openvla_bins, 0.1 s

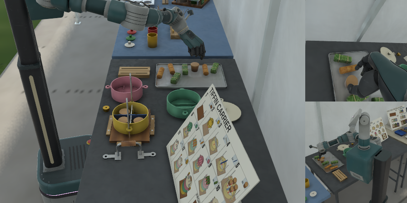R 215 -224 1673, 15 73 67, 74 37 -56, 27, tips 15 18 124, 15 76 125, 6 44 74, -10 41 66, -22 39 60. Base. Camera 867, -1 -82 -58

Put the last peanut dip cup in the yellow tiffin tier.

128 128 128 128 128 128 72 128 128 128 128 128 128 128 128 128 128 128 128 128 128 128 128 128 128
